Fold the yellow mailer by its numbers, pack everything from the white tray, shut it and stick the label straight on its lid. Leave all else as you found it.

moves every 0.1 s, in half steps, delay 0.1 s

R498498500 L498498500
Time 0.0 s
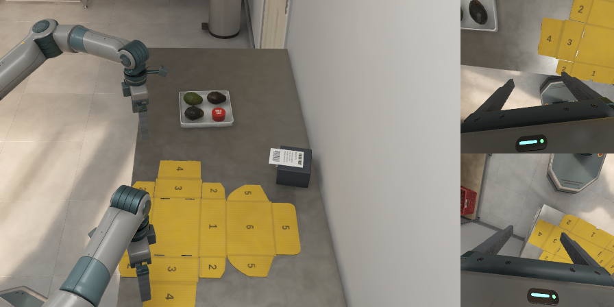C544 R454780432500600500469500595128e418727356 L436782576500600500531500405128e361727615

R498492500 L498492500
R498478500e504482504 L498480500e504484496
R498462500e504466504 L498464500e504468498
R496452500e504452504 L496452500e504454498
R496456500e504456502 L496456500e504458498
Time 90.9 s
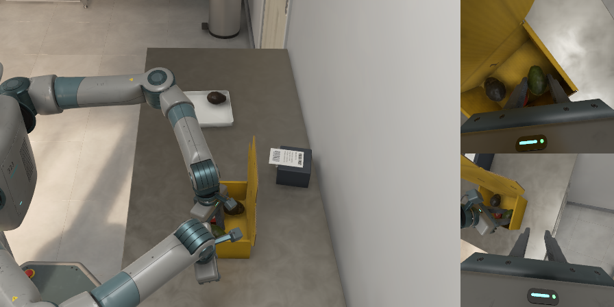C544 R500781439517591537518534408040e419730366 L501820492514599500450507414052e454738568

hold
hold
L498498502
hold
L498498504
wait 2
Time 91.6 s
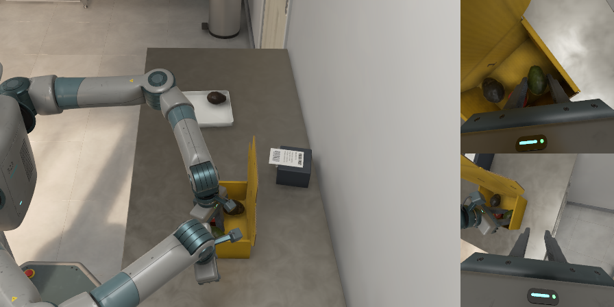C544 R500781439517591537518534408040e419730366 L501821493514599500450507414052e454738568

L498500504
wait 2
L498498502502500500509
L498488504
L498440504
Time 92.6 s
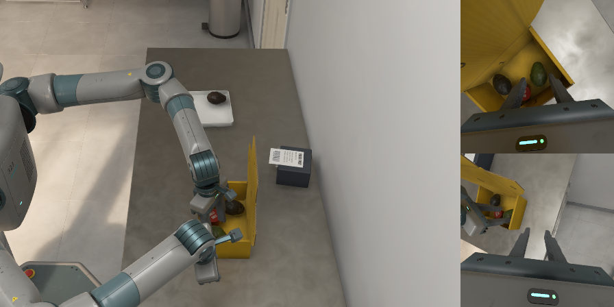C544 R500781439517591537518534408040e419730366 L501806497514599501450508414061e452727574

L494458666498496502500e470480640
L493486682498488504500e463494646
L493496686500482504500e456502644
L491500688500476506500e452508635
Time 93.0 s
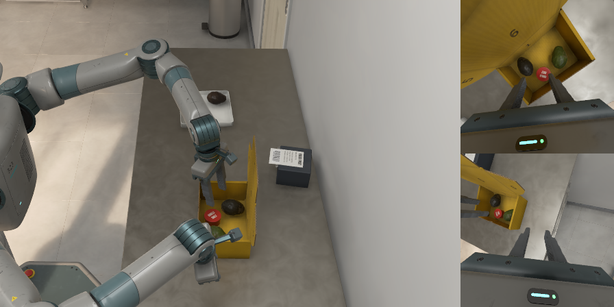C544 R500781439517591537518534408040e419731366 L501799522514599500453507412061e447724598

L491500688500474506500e446512629
L491500688500474506500e441512623
L491502688500474506500e437514615
L491502688500474506500e436518606
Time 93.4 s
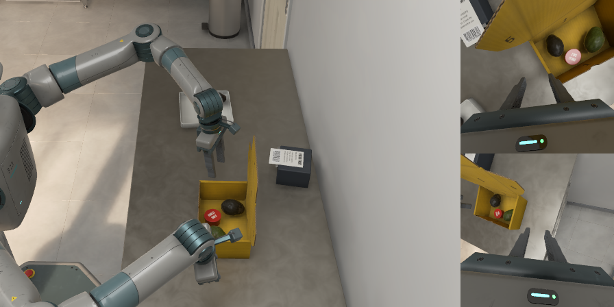C544 R500781439517591537518534408040e419731366 L500799552511599501465505406061e437726619

L493502688500472506500e434520598
L493500688498472506500e435518588
L493502688498474506500e435516580
L491500686500474506500
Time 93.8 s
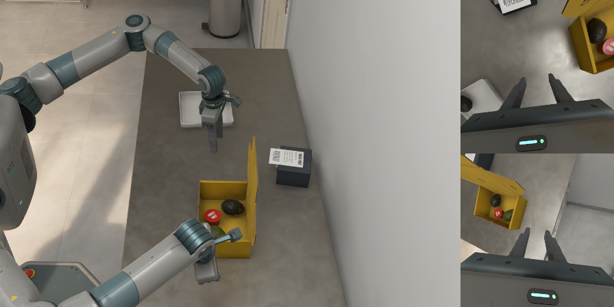C544 R500781439517591537518534408040e419731366 L499799578507600502478503403061e429728632

L491502686500474504500
L491502686500474504500
L493502686500474504500e455520543
L493502686500472504500e466514532
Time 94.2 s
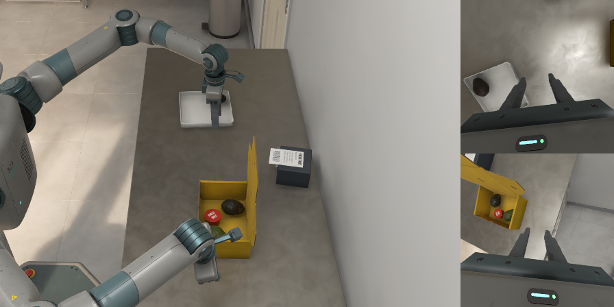C544 R500781439517591537518534408040e419730366 L499800612504600501494501400061e416732646

L491504686500472506500e475514523
L491510684500474504500e487516515
L492520676500476504500e498520506
L493528656500482502500e504522500
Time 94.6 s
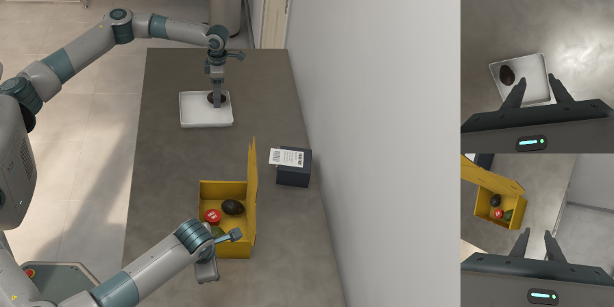C544 R500781440517591537518534408040e419731366 L498801638501600500507500400061e412733649

L494528630
L497520584
L497510544
hold
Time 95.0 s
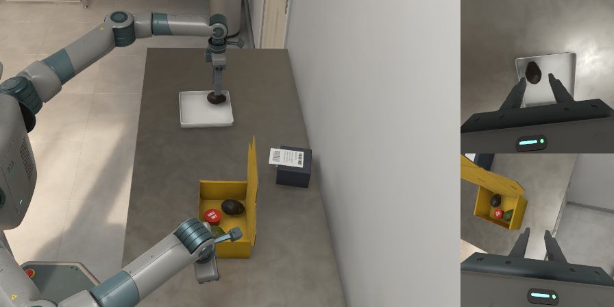C544 R500781440517591537518534408040e419730366 L498805661500600499515499401061e413737649

hold
hold
hold
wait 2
L500496494
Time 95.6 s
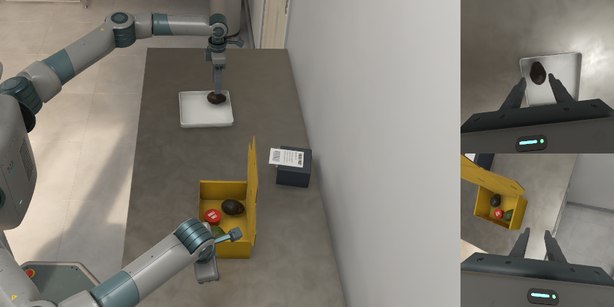C544 R500781440517591537518534408040e419730366 L498806662500600500514500401061e413737649

hold
hold
hold
hold
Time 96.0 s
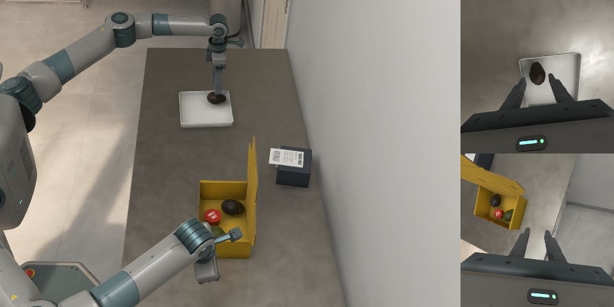C544 R500781440517591537518534408040e419730366 L498806662500600500514500401061e413737649

L496526498500496500503
L498556496500490500500
L498572496
L498570498
L498554498
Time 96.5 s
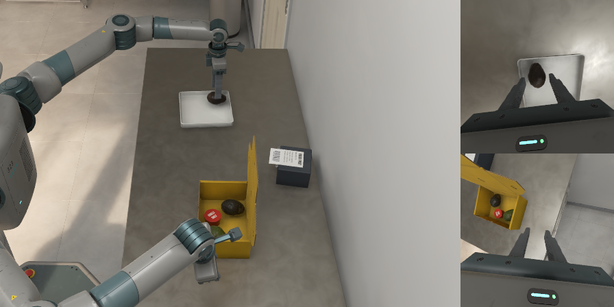C544 R500781440517591537518534408040e419730366 L498814661500600500518500402064e413742649

L496542498
L496524498
hold
L498502500
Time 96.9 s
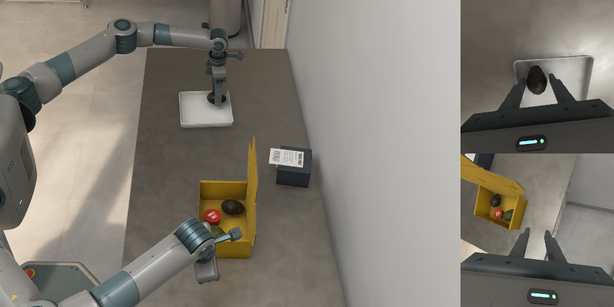C544 R500781440517591537518534408040e419730366 L498821661500600500519500402064e413744650

hold
hold
hold
L498498498500498500497
hold
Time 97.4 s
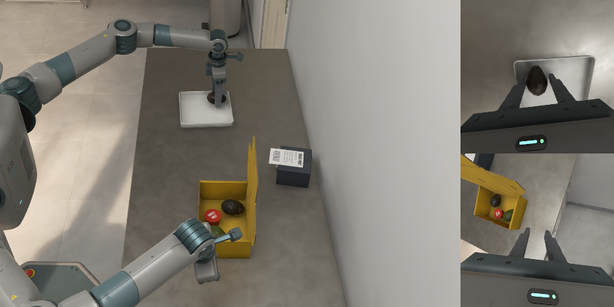C544 R500781440517591537518534408040e419730366 L498821661500600500519500402063e413744650

L498498498500500500497
hold
L498496498500500500497
hold
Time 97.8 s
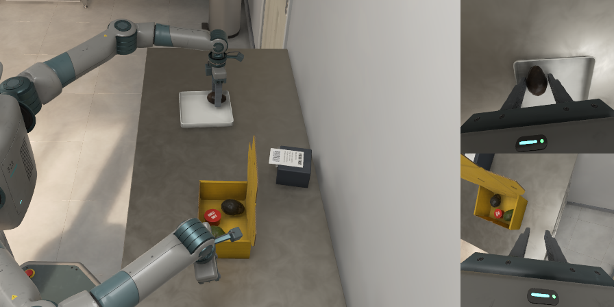C544 R500781440517591537518534408040e419730366 L498821661500600500519500402055e414744649

L498496498500500500497
hold
hold
hold
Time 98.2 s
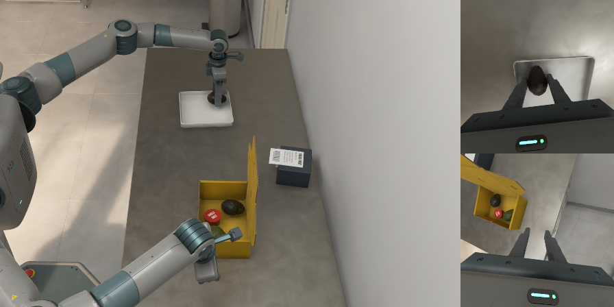C544 R500781440517591537518534408040e419730366 L498821661500600500519500402053e414744649

L496496500500500500497
hold
L494496502
hold
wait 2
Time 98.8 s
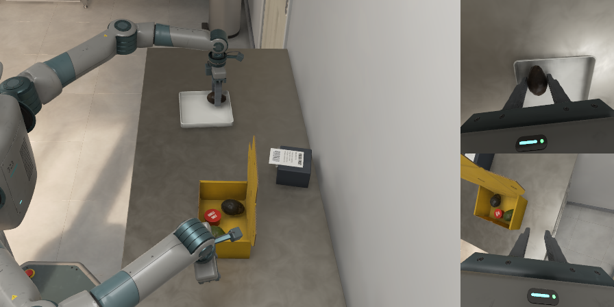C544 R500781440517591537518534408040e419730366 L498821662500600500519500402052e413744650

L498496498
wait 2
L498438494e506470492
L499386482e500446492
L503362442500502498500e498434492
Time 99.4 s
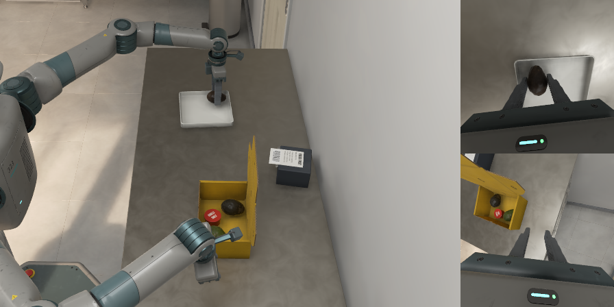C544 R500781440517591537518534408040e419730366 L498818661499600500519500402052e413744650

L506378398500502496500e505442490
L513420354502506496500e511462485
L516454331500506496500e521470477
L517478317500508496500
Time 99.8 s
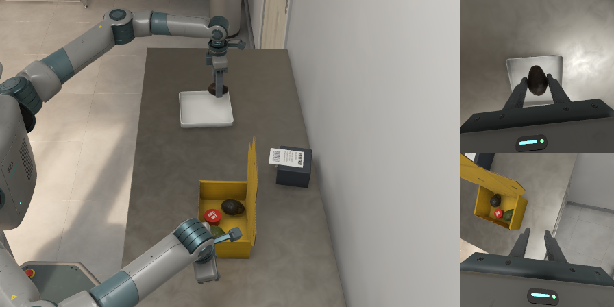C544 R500781440517591537518534408040e419730366 L500799642502600501517500401052e413733648

L517486313500508494500
L517490311500508494500
L517490311498508494500e555484445
L517490311498508494500e564482434
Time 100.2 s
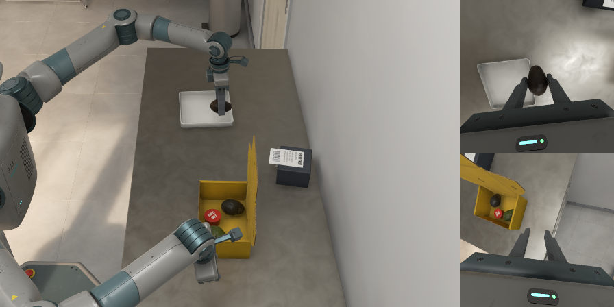C544 R500781440517591537518534408040e419730366 L503798612505600501513501401052e419730642

L517490311498508494500e566480426
L517490311498508494500e571482416
L517490311498508494500e574484406
L517490311498508494500e574484396
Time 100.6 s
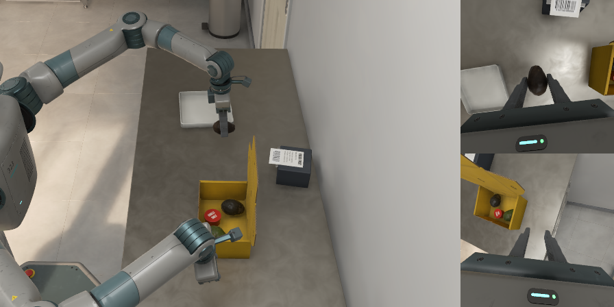C544 R500781439517591537518534408040e419730366 L506796586508600501509500400052e427727634

L517490311500508494500
L517490313500508494500
L517490313500508494500e568492370
L517490313498506494500e562492363
